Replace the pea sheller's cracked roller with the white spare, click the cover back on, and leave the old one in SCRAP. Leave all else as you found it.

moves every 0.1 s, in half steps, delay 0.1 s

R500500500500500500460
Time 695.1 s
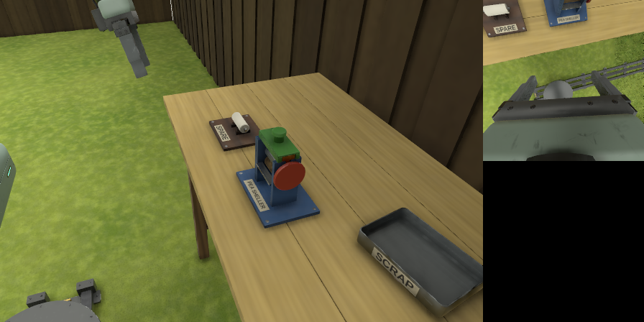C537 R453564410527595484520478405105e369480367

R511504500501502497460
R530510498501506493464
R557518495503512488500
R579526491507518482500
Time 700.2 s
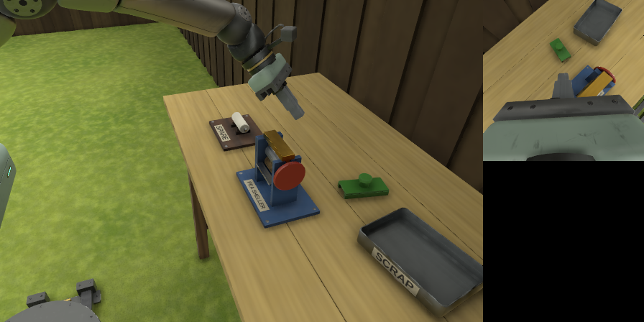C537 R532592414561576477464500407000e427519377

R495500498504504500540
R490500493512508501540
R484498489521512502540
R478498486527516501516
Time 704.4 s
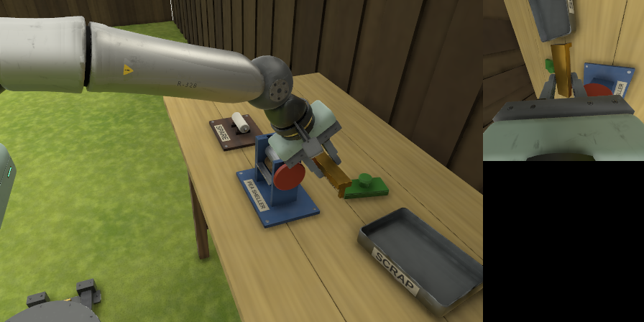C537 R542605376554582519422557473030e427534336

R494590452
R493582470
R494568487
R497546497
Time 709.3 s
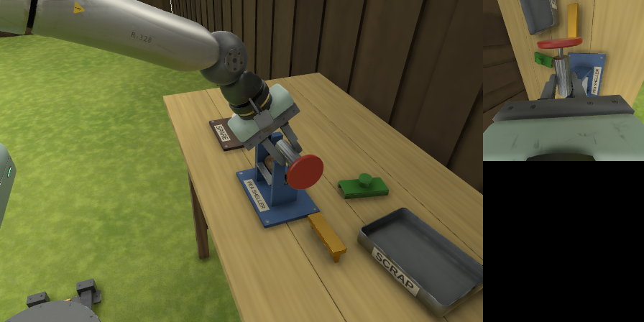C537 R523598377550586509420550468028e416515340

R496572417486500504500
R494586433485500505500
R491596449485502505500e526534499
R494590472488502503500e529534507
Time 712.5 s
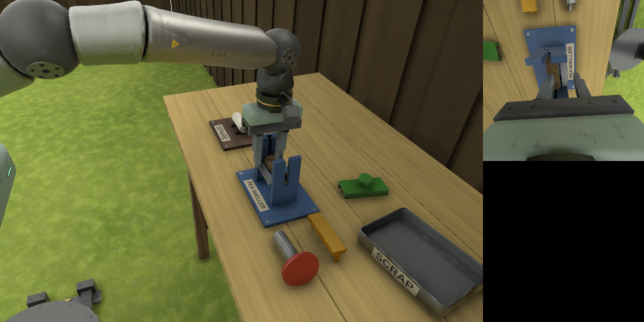C537 R517611401493600497406492466039e439542370

R510532502
R504530498500500500500
R499522498
R500510500
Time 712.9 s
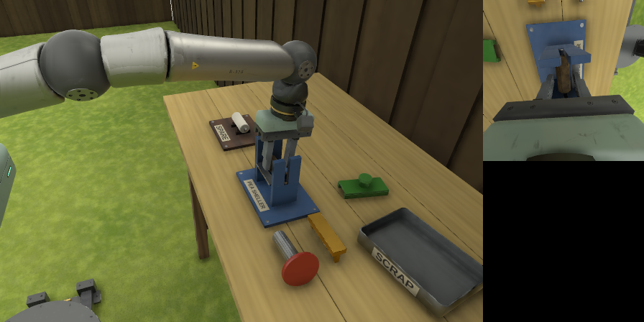C537 R519619402490599497406489467039e441548372

hold
R500500500
hold
hold
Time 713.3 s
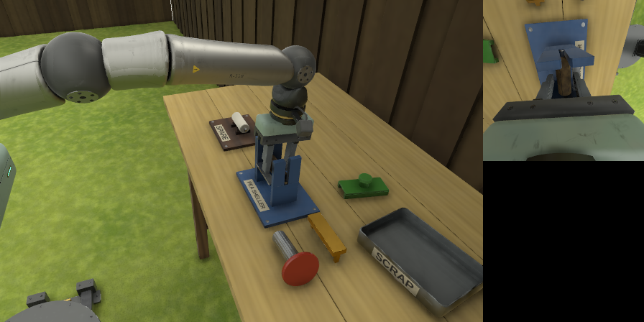C537 R519619402490599497406490467039e441548372

R500500500500500500461
hold
hold
hold
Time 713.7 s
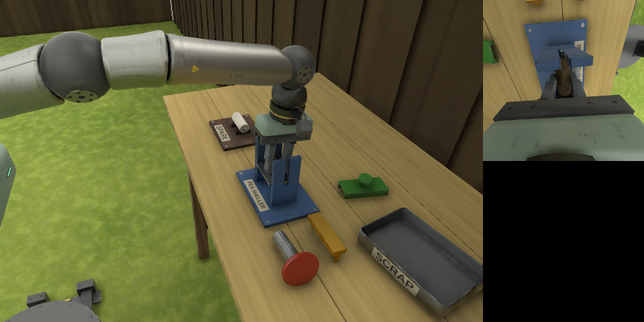C537 R519619402490599497406490467027e441547372

R500492500501500497500
R500478500504500489500
R502462499507500482500
R502448499509500476500
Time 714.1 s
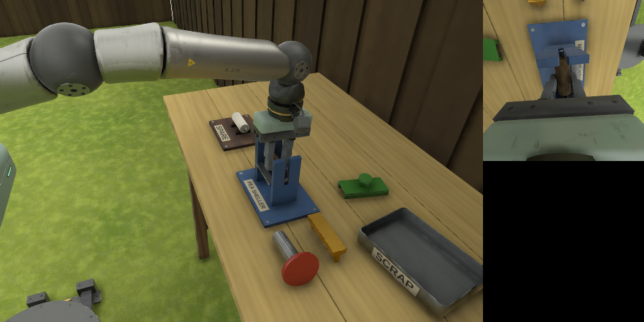C537 R519614402498600499406498467027e438540368

R500440500509500472500
R500434500510500469500e455424448
R505438502509502472500
R513448505508504479500
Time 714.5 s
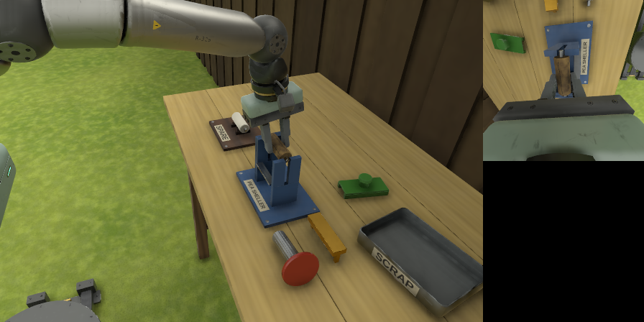C537 R519601402520598506408521468027e429524358

R534468518507504482500
R568494531506508480500
R593516542505510478500
R599528546507512475500
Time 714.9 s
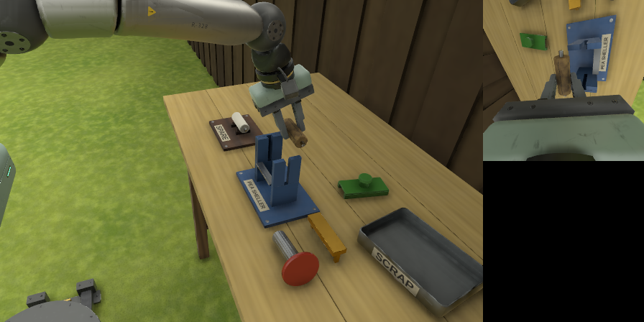C537 R533598408535593509410536474027e432528363

R598534544506512473500
R598540544506512473500
R586540536505512476500
R564532526503510481500
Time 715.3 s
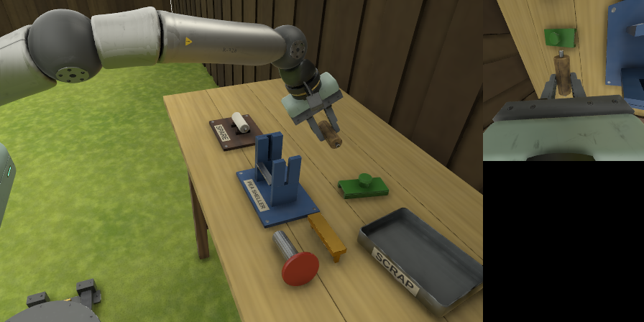C537 R553606417552585510416553484027e440545377

R540520515503506488500
hold
R504502500
hold
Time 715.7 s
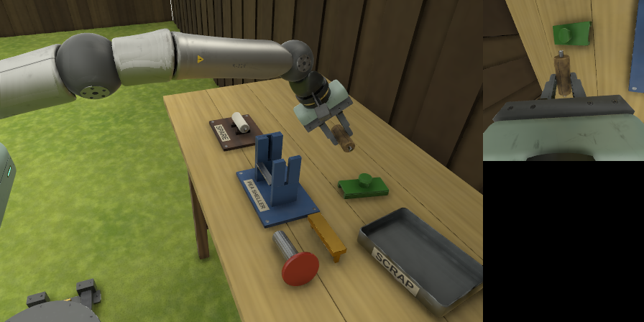C537 R559609419557582509419557487027e441551382

hold
B500497500
B500488500
B500475500
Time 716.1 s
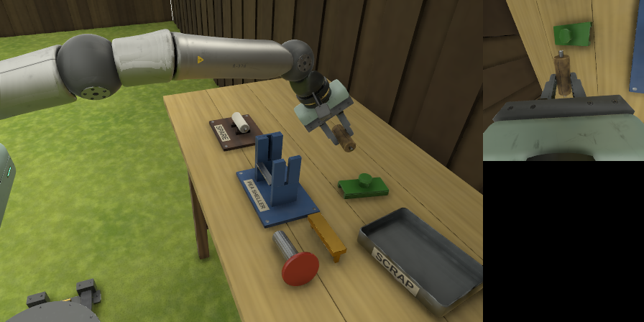C537 R560609416557582509419557487027e442551380

B500463500
B500452500
B500445500
B500440500
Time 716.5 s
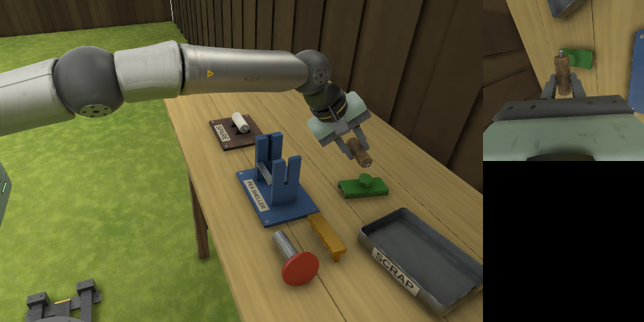C537 R566609398557582509419557487027e448551361

B500438500
B500439500
B500444500
B500450500
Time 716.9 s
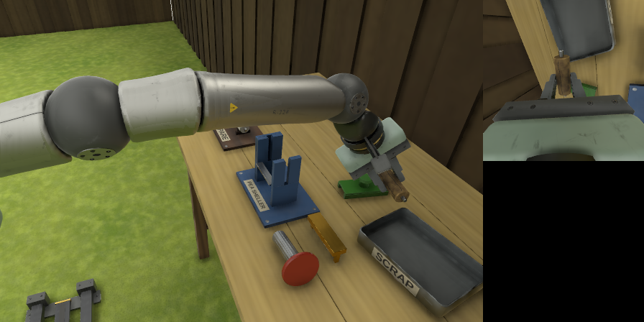C537 R575609373557582509419557487027e457551336

B500459500
B500470500
B500482500
hold
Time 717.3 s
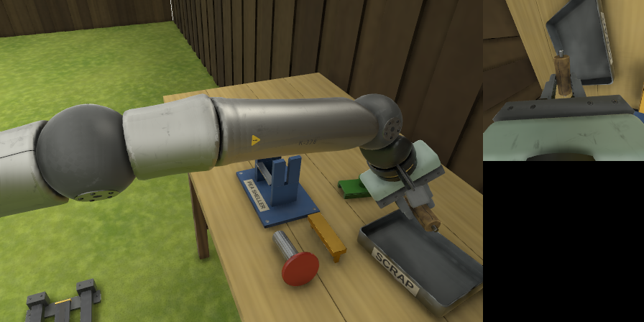C537 R579609359557582509419557487027e462551322

hold
hold
hold
hold
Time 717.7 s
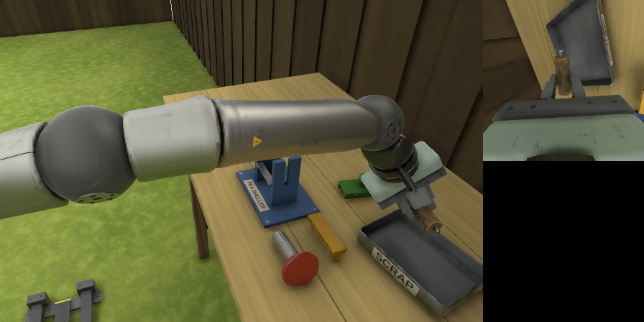C537 R579609359557582509419557487027e462551322

hold
R500516500
R500534500
R500544500
R500546500
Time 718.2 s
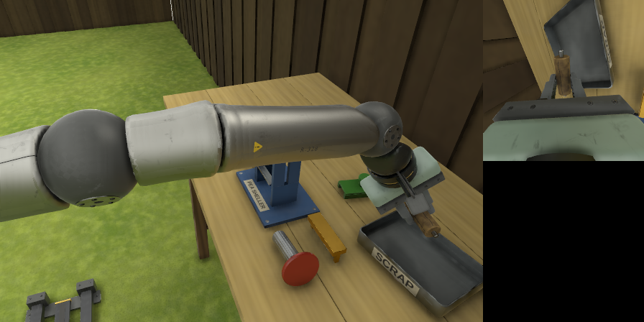C537 R579615359557582509419557487027e462553322

R500544500
R500538500
R500532500
R500530500
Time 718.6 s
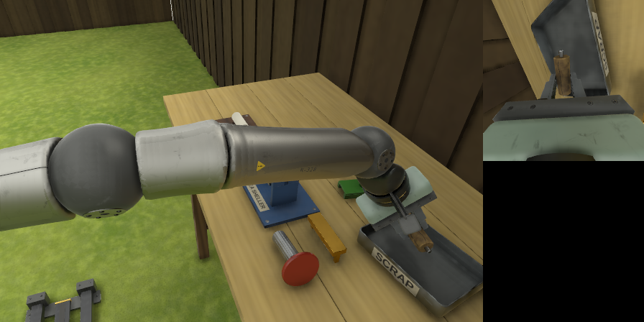C537 R579624359557582509419557487027e463558322

R499526498
R499524498
R500520500
R501516502
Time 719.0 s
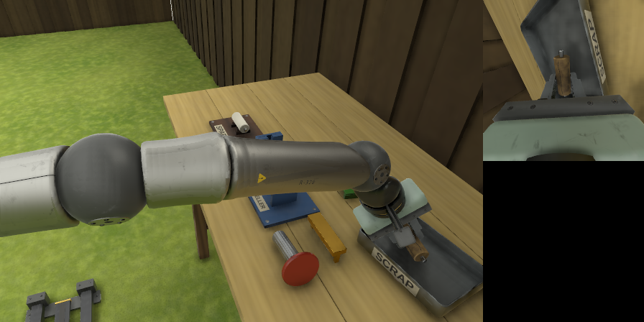C537 R579629359557582509419557487027e464561323

R500508500
hold
hold
hold
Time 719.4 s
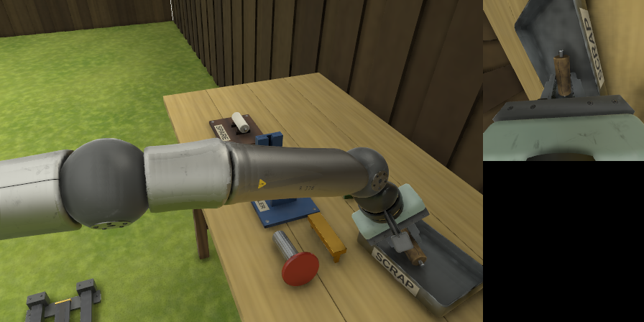C537 R579630359557582509419557487027e464561323

R500500500500500500510
R500500500500500500507
hold
hold
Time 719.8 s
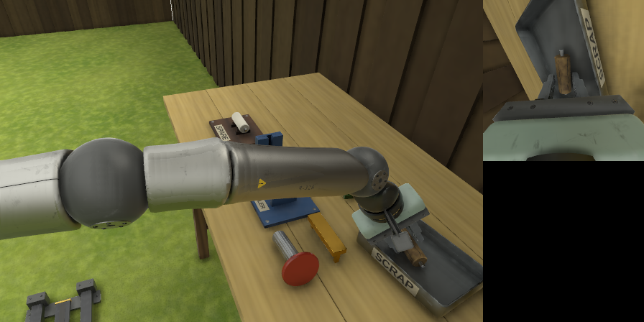C537 R579630359557582509419557487034e464561323

R498498501
R490486498
R478468501
R468450516500498500500
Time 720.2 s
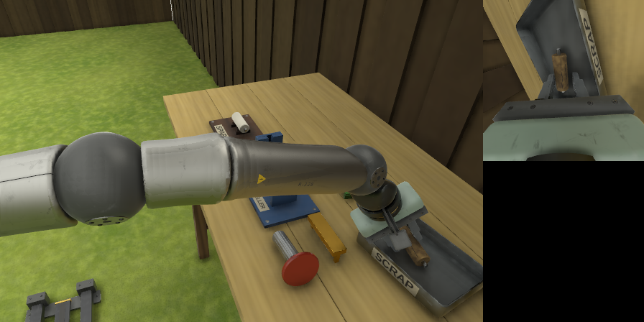C537 R577627359557582509419557487034e463555321

R459440540
R455440562500498500500
R453444576500496500500
R452452585e479456531
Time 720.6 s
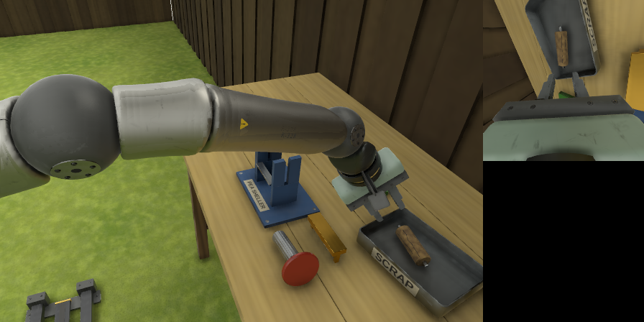C537 R566613374557582511420558485034e458540324

R451456587500496500500
R449462588500496500500
R447466587499496503500
R446472590501496502500
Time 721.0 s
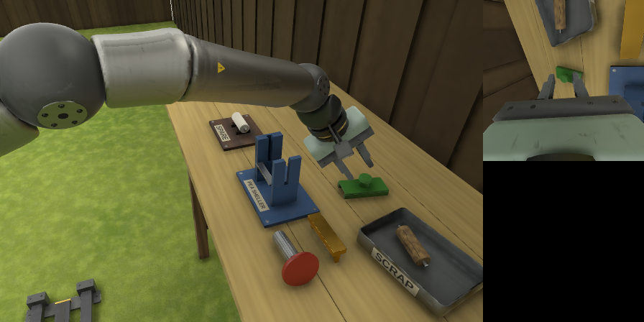C537 R556605391556582512420557483034e453532333

R443478589500496500500
R441482590
R439486588500496500500
R436492587e479492542
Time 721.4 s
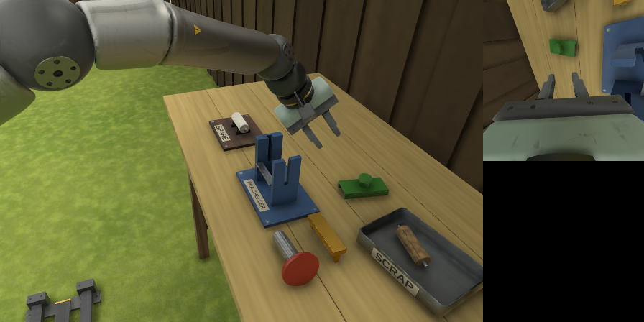C537 R541601413556582514421558481034e447527343

R435496586500496500500
R435500586500496500500
R433504585500496500500
R430510584500496500500
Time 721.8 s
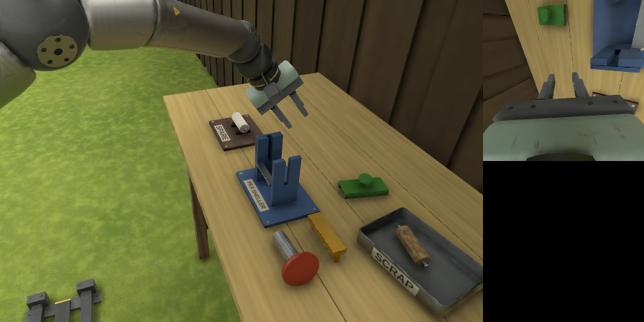C537 R528601430555582515421558479034e442526353

R430516579500496500500
R429520577500496500500
R427524576
R426530574500496500500
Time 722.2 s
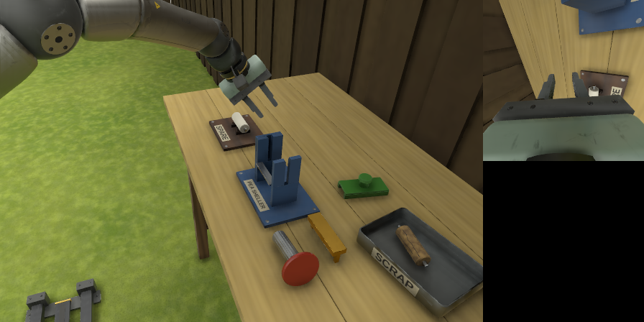C537 R512605448555582517422558477034e436528365

R426536570e478522545
R431544566498496501500
R437548561500496500500
R454544544
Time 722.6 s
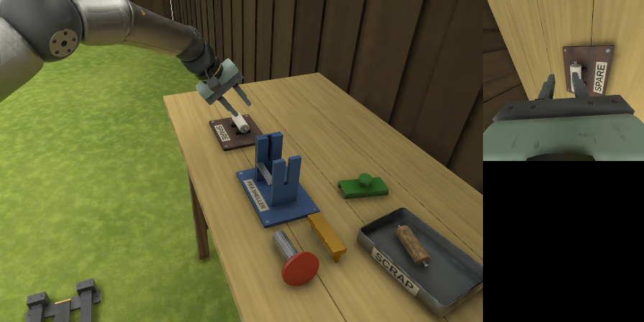C537 R497615463554582518422557474034e431534375

R475536528500498500500
R490522513
hold
R500498500
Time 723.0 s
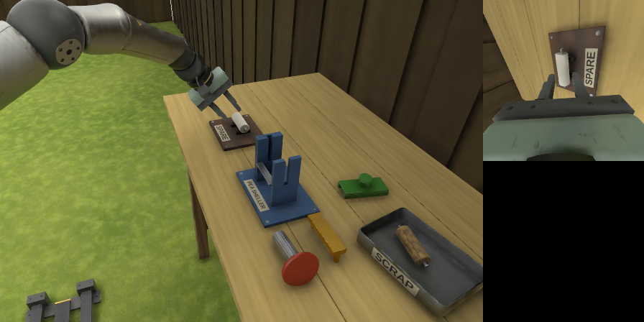C537 R493620467554582518423557473034e429537379

hold
hold
hold
R507510501500500500507
R515522504
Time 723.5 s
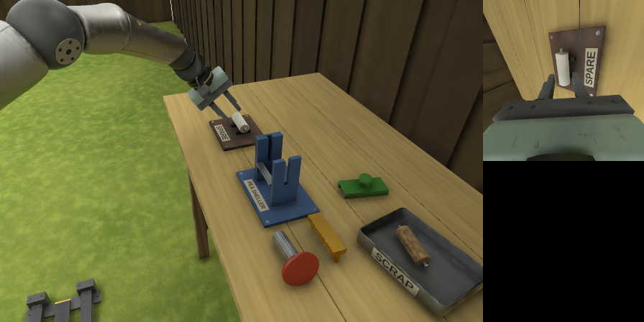C537 R494620467554582518423557473036e430538379

R518530507
R518528507
R516524506
R512518503
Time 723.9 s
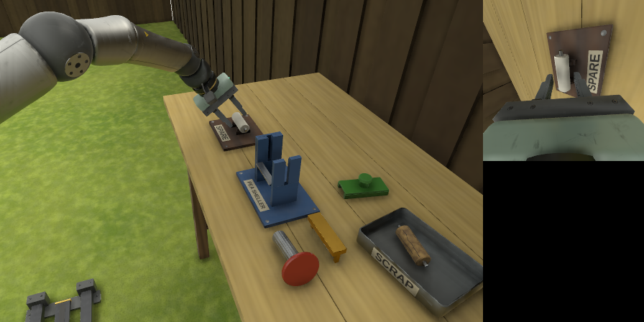C537 R498626468554582518422557473041e431545381

R507508501
hold
R500500500
hold
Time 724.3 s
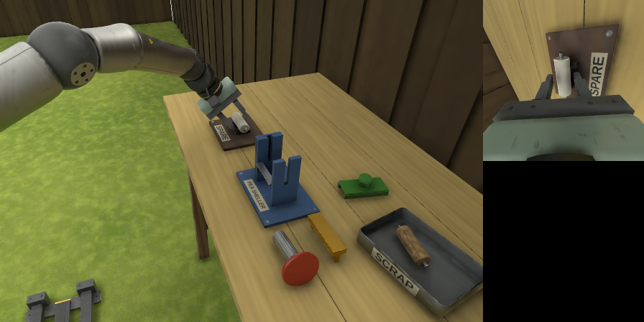C537 R499628468554582518423557473041e431546381

R500500500
hold
R500500500500500500460
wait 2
R500500500
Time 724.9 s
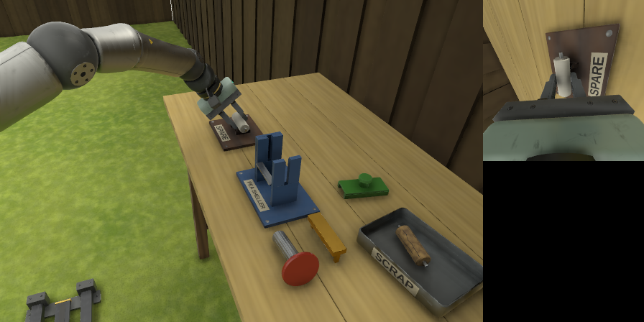C537 R499627468554582518423557473027e431546381

R500490500
R500472500
R503450492500500504500
R507432475496500511500
